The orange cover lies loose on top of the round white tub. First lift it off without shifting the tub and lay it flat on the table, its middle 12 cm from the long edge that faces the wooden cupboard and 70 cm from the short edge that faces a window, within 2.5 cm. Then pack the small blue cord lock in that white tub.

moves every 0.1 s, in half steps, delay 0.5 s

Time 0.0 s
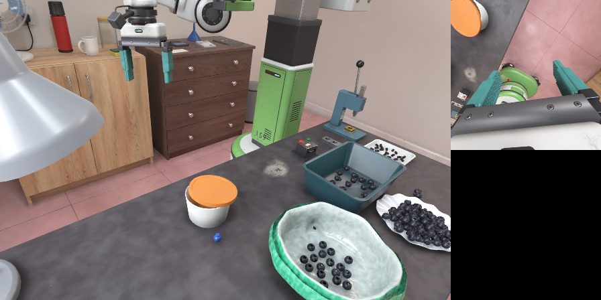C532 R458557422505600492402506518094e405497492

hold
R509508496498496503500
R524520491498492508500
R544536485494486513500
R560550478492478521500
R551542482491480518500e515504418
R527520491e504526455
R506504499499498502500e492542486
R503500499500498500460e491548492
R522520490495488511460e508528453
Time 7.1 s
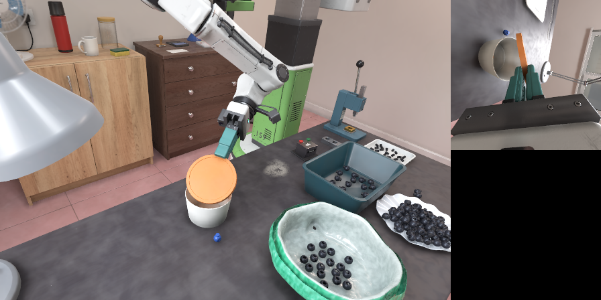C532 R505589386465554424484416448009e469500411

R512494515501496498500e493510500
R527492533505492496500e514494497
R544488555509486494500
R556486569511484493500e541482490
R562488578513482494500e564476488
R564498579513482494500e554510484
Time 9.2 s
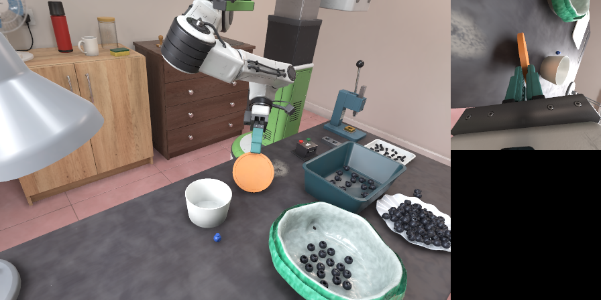C532 R531605419491569429491428431009e485530406

R500502500
R500516507507500500500e506494499
R502532515514500499500e501500498
R503542518518500497500e502502501
R502548520518500497500e494512501
R501548517517500499500e491520504
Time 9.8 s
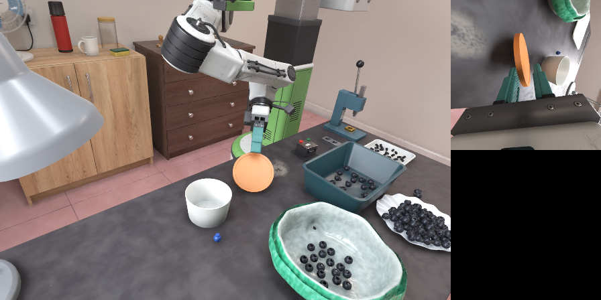C532 R531605419491570429491428431028e485530406

R502544515515500498500e488522504
R504534517511500497500
R504522521508500498500
R503512523
R503504523
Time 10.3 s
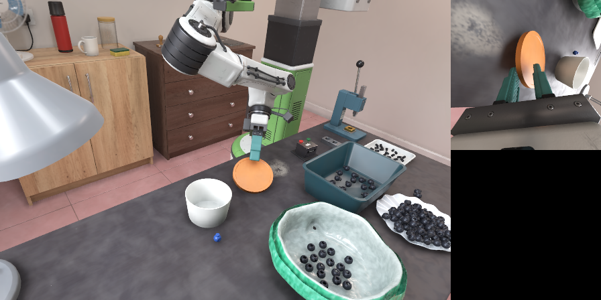C532 R532615423492578438490438423028e485531406

R502500515
hold
hold
R495478490504508498500
R489456477507516493500
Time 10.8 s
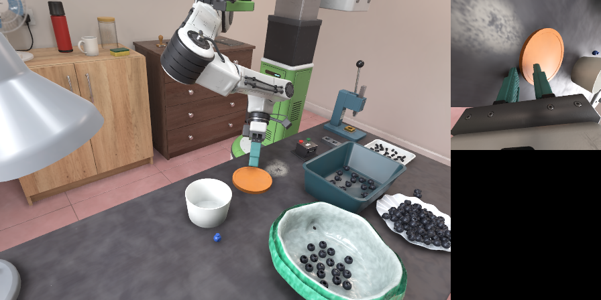C532 R532622428493583444489444418028e484536407

R482430461509524489500
R477418449511530486500
R474420432513538482500
R473438418514542481500
R472462403516542482500
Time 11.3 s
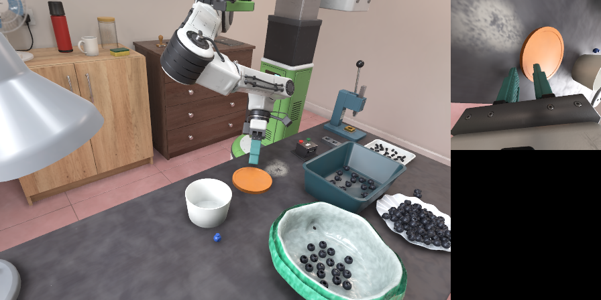C532 R532619428492584446485445418028e484536407

R473482394516540482500
R474494390514540481500
R474500390514542481500
R475500391514542481500
R475500391514540481500
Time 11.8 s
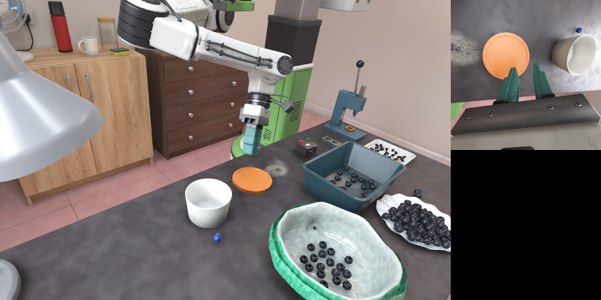C532 R526601411489591459453459422028e460521412

R472502396514538481500
R466506402513538482500
R460512419509532485500
R458516434507526488500
R458520451506522490500
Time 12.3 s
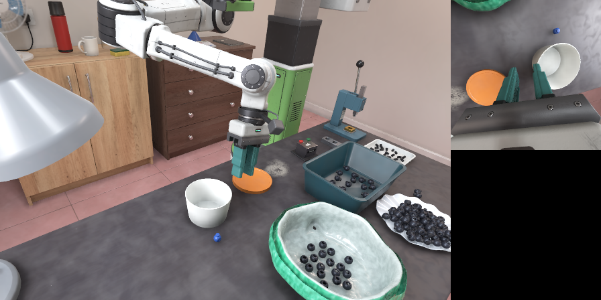C532 R519600383493597476421480441028e446523419

R465518465504516493500
R478510482502508497500
hold
hold
hold
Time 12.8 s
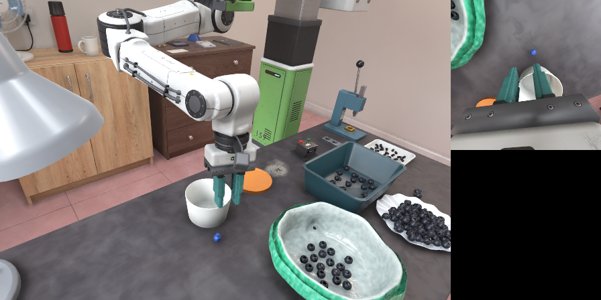C532 R509602361502599487406497466028e445530420

R502500501500500500500
R502504501
R502522497
R503546495
R504566493
R504572493
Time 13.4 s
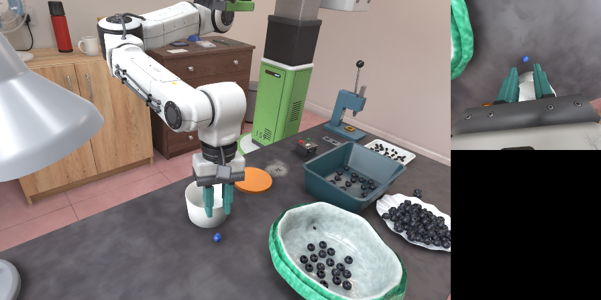C532 R506604358504599489404500471028e445533420

R502560492
R503546495498500499497
R502530497
R499518497
hold
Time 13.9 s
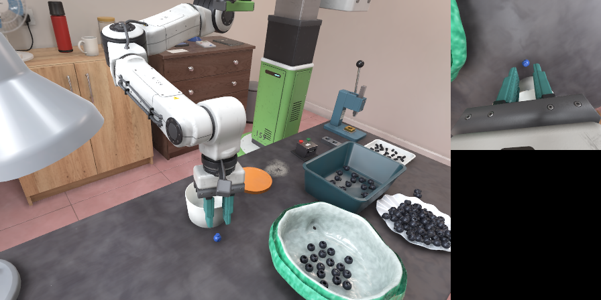C532 R506613357504599489404500471028e447538420

hold
R500500500500500500497
hold
R502500501500500500497
hold
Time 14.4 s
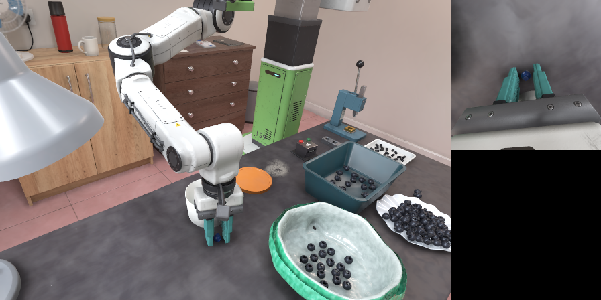C532 R507624355504599488404501471028e450544420

R500498500500500500497
hold
R500498500500500500497
hold
R499496502
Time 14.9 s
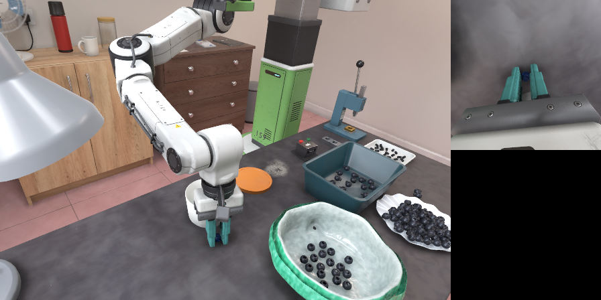C532 R507624355504599488404501471019e450544420

R499478502499502502500
R499454502
R500426500
R498408503497504501500
R492412525492512498500
R486430550488518497500
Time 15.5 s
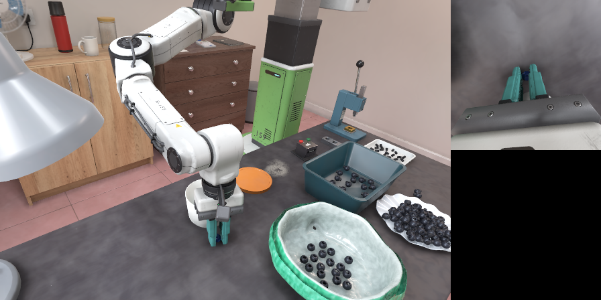C532 R507624355504599488404501471016e450544420

R478462571483524497500
R477488580483526497500
R479504569485522498500
R487504548489516498500
R493504526
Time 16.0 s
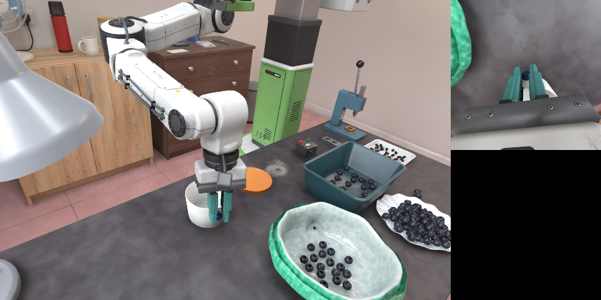C532 R506606357503599485403499475016e444533421

R496502510500504500500
hold
hold
R499520506
R495544511501498498500
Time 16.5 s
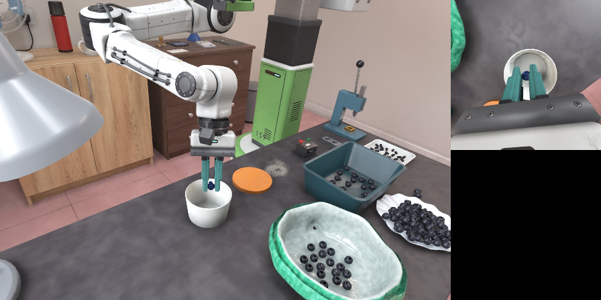C532 R501602374501596471400500494016e430529431

R496566507
R498572496
R501564494
R500550496
R499534497
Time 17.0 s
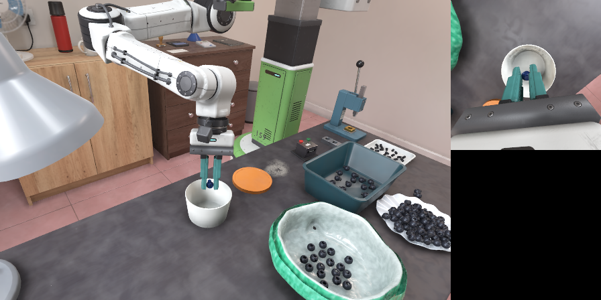C532 R500603375501596471400500496016e429530432

R500526500499500502511
R500514500
hold
hold
hold
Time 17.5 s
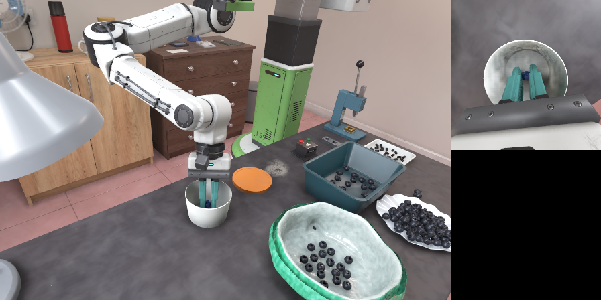C532 R500620375502596471400500495016e431540433

hold
hold
hold
hold
hold
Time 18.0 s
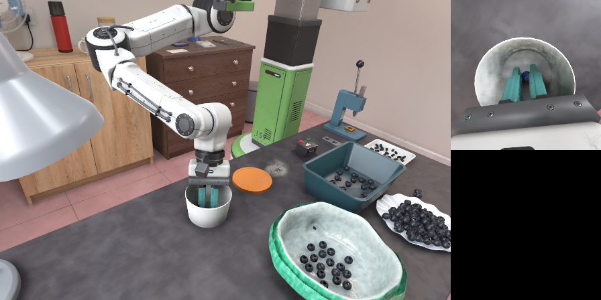C532 R500623375501596471400500495021e431542433

hold
R500474504
R500446507501500498500
R500420512
R501408514500500500523
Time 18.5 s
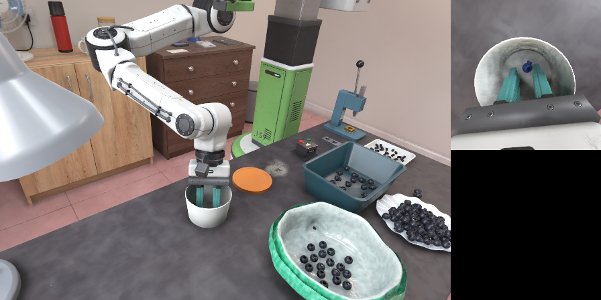C532 R500623375501596471400500495027e431542433

R499398521
R499400525
R498414527
R501436522
R500464512
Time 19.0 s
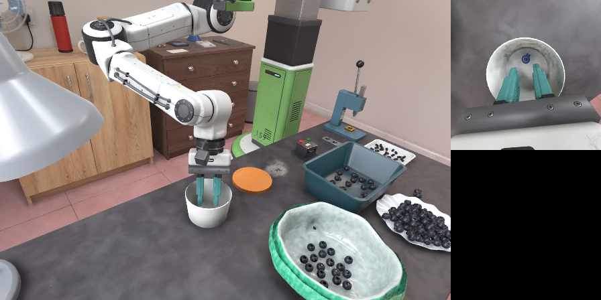C532 R500614377502596471400500495027e429537433

hold
hold
hold
hold
hold
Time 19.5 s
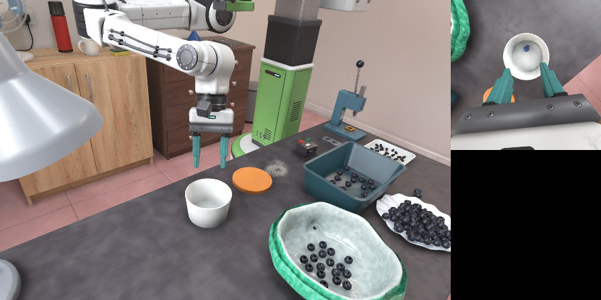C532 R500591383502596471400500495050e425523436

hold
hold
hold
hold
hold
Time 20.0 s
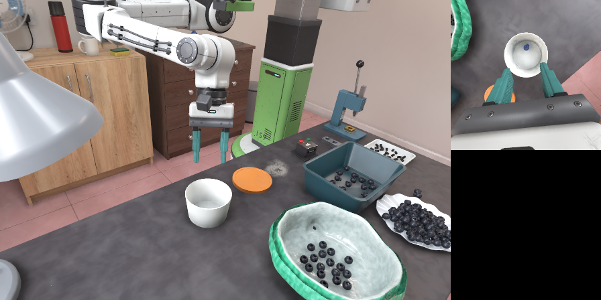C532 R500589383501596471400500495050e425522436

hold
hold
hold
hold
hold
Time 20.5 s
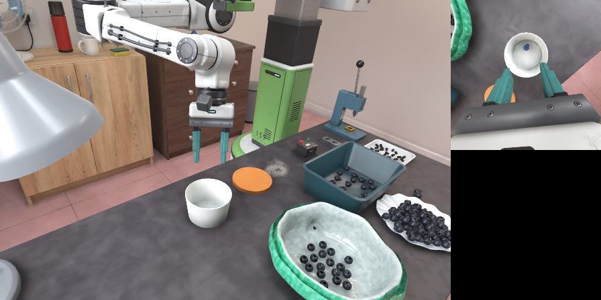C532 R500589383502596471400500495050e425522436

done
